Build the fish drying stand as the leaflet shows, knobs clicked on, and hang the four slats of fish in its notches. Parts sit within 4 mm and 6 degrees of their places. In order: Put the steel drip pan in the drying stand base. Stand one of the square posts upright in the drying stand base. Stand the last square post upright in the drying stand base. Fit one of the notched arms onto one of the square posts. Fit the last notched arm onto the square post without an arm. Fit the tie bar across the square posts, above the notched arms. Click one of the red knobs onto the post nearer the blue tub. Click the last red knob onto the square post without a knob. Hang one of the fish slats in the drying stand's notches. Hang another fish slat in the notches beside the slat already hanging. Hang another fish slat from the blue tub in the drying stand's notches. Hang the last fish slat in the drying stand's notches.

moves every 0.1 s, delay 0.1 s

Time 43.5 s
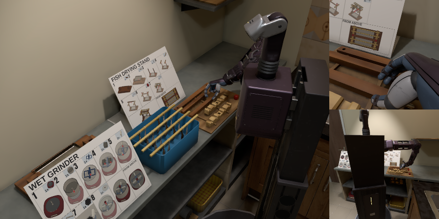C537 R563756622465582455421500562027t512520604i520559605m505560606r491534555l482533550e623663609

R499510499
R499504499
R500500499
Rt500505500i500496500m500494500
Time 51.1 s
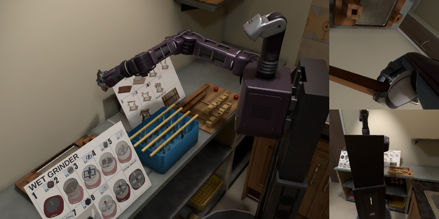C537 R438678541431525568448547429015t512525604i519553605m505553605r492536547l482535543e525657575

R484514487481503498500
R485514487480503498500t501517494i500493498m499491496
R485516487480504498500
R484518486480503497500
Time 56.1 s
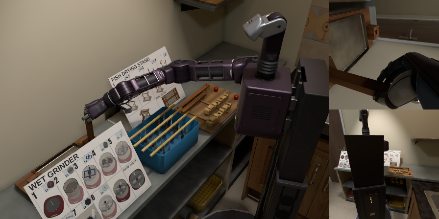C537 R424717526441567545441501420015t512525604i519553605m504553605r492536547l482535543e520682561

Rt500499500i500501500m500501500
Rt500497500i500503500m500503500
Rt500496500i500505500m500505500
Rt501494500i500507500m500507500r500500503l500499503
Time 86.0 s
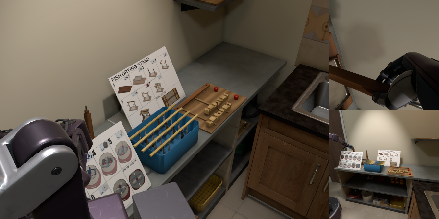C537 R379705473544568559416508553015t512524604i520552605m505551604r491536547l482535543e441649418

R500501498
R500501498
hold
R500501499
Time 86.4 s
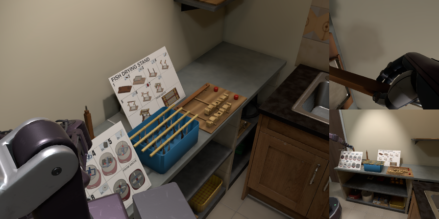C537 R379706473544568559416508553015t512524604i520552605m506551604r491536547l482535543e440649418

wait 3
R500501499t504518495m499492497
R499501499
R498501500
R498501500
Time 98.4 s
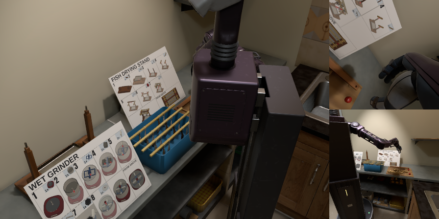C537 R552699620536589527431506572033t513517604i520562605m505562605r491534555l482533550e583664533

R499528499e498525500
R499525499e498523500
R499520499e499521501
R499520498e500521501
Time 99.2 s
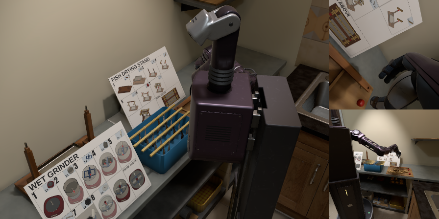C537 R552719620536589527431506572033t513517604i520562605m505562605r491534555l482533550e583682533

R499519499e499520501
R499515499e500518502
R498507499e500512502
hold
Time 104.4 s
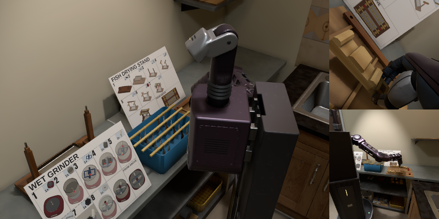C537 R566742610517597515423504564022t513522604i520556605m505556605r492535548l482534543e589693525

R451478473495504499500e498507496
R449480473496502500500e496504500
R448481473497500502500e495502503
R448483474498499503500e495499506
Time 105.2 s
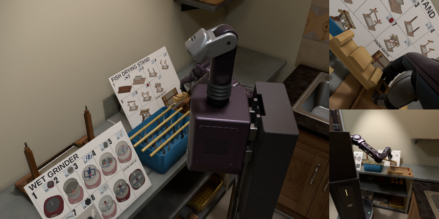C537 R526727589514599507424506564022t513522604i520556605m505556605r492535548l482534543e584695527

R448482474500494509500e492492515
R449482475500494510500e490494515
R450482475501493511500e486500513
R448482474501492513500e482506511
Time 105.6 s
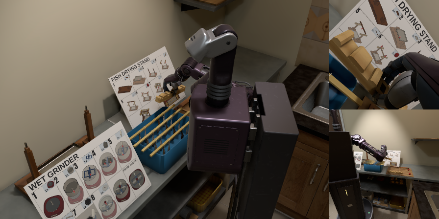C537 R507721580503600508419498559022t513522604i520556605m505556605r492535548l482534543e582693532

R449482474501492513500
R449481474500491513500
R451481473500490513500
R452481473500490514500
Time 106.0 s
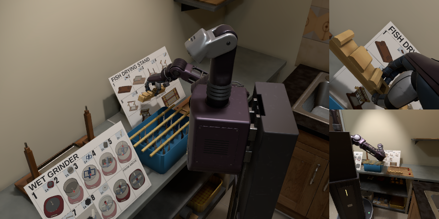C537 R483713569482598508414481548022t513522604i520556605m505556605r492535548l482534543e571696537

R452481471500490514500
R452480470500489514500
R453480469500488514500
R454480469499487514500
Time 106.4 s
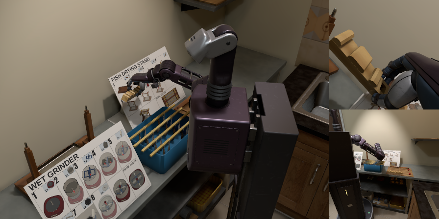C537 R464705557463593504414464535022t513522604i519556605m505556605r492535548l482534543e560698541

R454480468499487514500
R455481467499486514500
R456481466498486514500
R457480466498485515500
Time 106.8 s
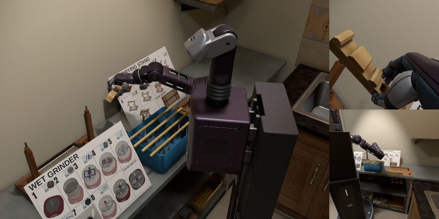C537 R445697543447584494417448520022t513522604i519556605m505556605r492535548l482534543e547699544

R458481465498484514500
R458482464499484513500
R459482462499483512500
R460483461500482511500
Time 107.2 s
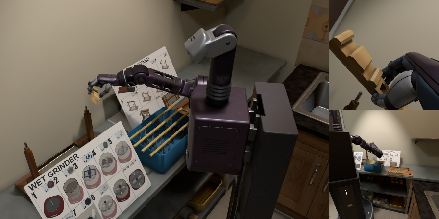C537 R427689529435573479425434504022t513522604i519556605m505556605r492535548l482534543e532697546

R463485460501481510500e459491499
R464486460501481509500e456493494
R466487459501480507500e454497488
R468488459502480505500
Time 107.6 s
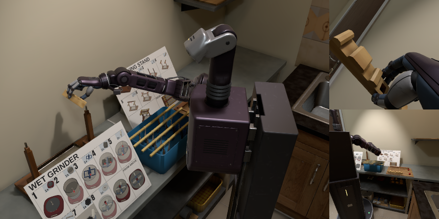C537 R412683512434565462435425484022t513522604i519556605m505556605r492535548l482534543e514695544

R470490457504480504500
R471491457506480503500
R472493457508481502500
R473496460510483500500
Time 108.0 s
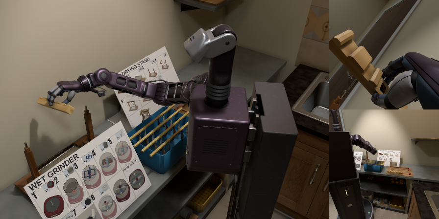C537 R402680498442565450445424466022t513522604i519556605m505556605r492535548l482534543e499694536

R476500464513485497500
R478502468515487495500
R481505472517490493500
R484507476518493493500
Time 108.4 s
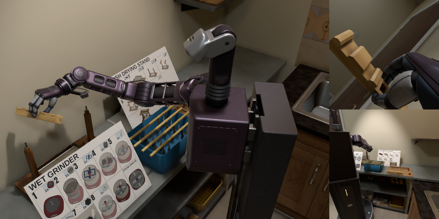C537 R391680483456575450453434442022t513522604i519556605m505556605r492535548l482534543e481686525

R485509479519495493500
R486509481519496493500
R487510484519498493500
R487512487519501494500
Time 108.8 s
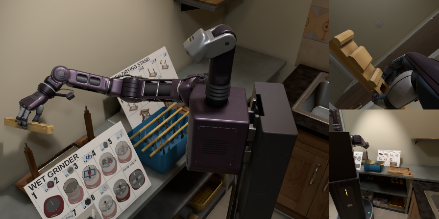C537 R384685474470591471453459422022t513522604i519556605m505556605r492535548l482534543e468672513

R488513491519504495500
R489513495520507496500
R490513498519508497500
R491514500518508497500
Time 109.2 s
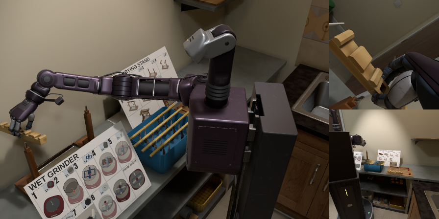C537 R380690472475597494447482417022t513522604i519556605m505556605r492535548l482534543e465666506

R493518499514507498500
R496519499509505499500
R499514499i500494498m500495499r500501499l500501499
hold
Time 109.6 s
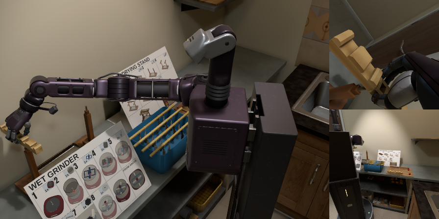C537 R377697473479596516439499421022t513522604i519556605m505556605r492535548l482534543e462664500

hold
hold
R502494498501500501500
R503489498502500503500
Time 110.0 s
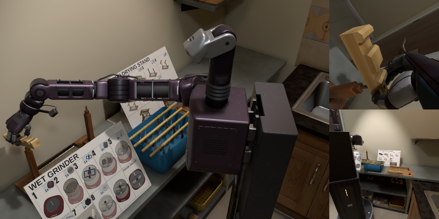C537 R377699473479596516439500421022t513522604i520556605m505557606r492536547l482535542e462664499

R505490498505501508500
R508495497508501512500
R510499496510501515500e511513526
R511500495510500516500
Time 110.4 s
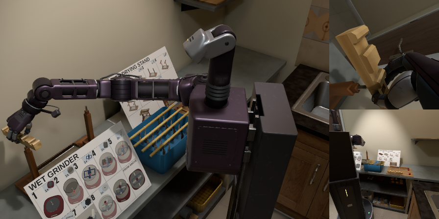C537 R378696473470593523438499422022t513522604i520556605m505556605r492536547l482535542e464667505

R510500495508500514500
R507500495506500510500
R504500497504500506500
R502499498
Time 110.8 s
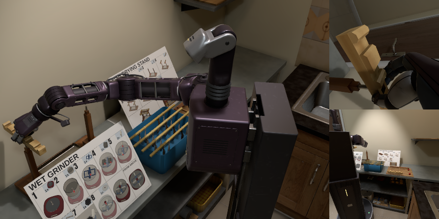C537 R381695472453582533438496422022t513522604i520556605m505556605r492536547l482535542e468671513

R501498499500500500500
hold
hold
R501507499
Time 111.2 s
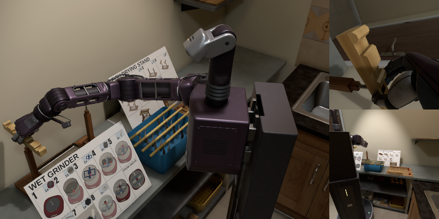C537 R381695472452581534438496422022t513522604i520556605m505556605r492536547l482535542e469672513

R500514499
R500519499
R501518498
R502515499
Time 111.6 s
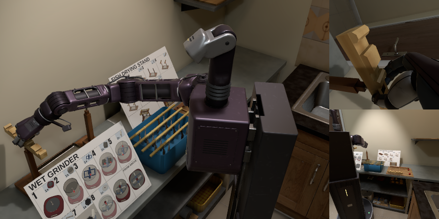C537 R380701472452581534438496422022t513522604i520556605m505556605r492536547l482535542e469675513

R501511499
R501506499t502511497i499495499m499494498
hold
hold
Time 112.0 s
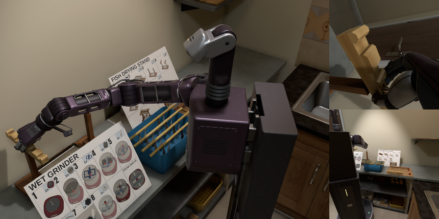C537 R380705472452581534438496422022t513522604i520556605m505556605r492536547l482535542e470677512

hold
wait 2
R503498499
hold
hold
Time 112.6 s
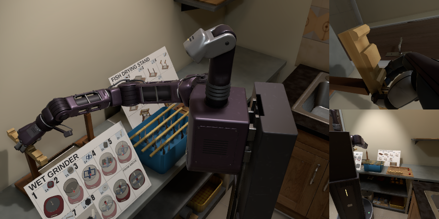C537 R381705472452581534438496422022t514522604i520556605m505556605r492536547l482535542e470677513

hold
R501505499
R500510499t500508498i500495499m500496498
R500509499501501500500t500503500i500498500m500499500
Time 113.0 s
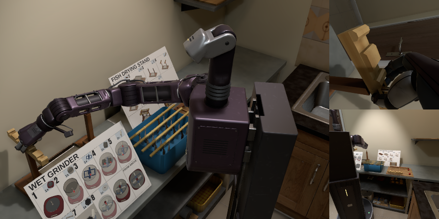C537 R381707472452581534438496422022t513522604i520556605m505556605r492536547l482535542e470678513

Rt500499500i500501500m500501500
Rt501497500i500504500m500503500
Rt501496500i500505500m500504500
hold
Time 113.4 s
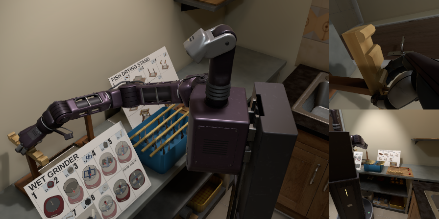C537 R381708472452581535437497422028t514519604i520560605m505559606r492536547l482535542e470678512

Rt500498500m500503500r500499502l500500502
Rt499499500r500499505l500499502
R501497499r500499504l501498505
R501486499l500499503
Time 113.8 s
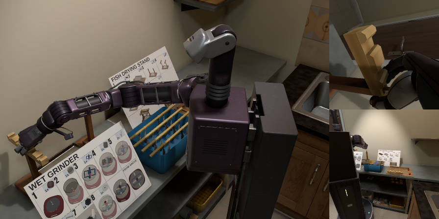C537 R381708472452581535437497422033t513517604i520562605m505562606r492534551l482534545e470678512

R503473499i500501500r500500502
R513465499l500500501
R524464500r500500502
R530477501l501500501
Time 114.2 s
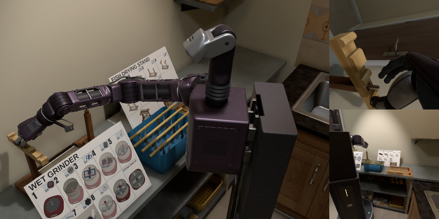C537 R385696472452580535437497422033t513517604i520562605m505562606r492534553l482533547e471674516

R530490501r500500502l500500501e511499520
R519499500l500500501e508500513
R508500499l500500501
Rr500500501l500500501
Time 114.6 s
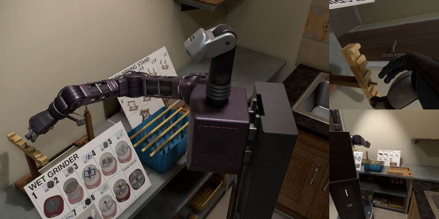C537 R393693473452580535437497422033t513517604i520563605m505562606r492534555l482533549e474673522

hold
Rl500500501
B498497500
Rl501500501 B492487499
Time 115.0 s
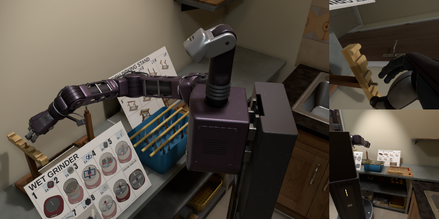C537 R393694473452581535437497422033t513517604i520563605m505562606r492534555l482533550e474673522

B484474497
B476462496
B472455495
B471453495
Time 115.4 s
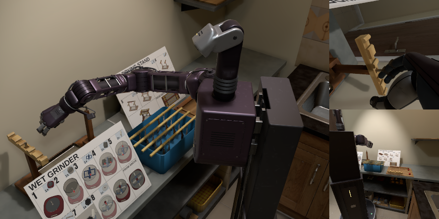C537 R405693488453580536436497423033t513517604i520563605m505562606r492534555l482533550e485673536

B472456495
B476463496
B484474497
R499500496500500500500 B493488499
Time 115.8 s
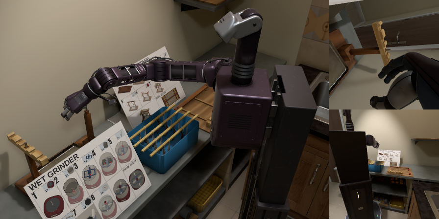C537 R418693505453580536436496424033t513517604i520563605m505562606r492534555l482533550e498673551

hold
hold
hold
hold
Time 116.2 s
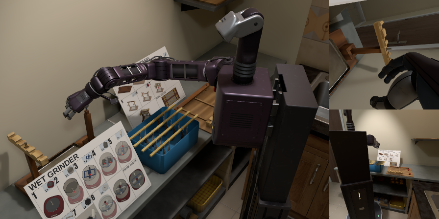C537 R417694504453581536436497424033t513517604i520563605m505562606r492534555l482533550e499673551

hold
hold
hold
hold
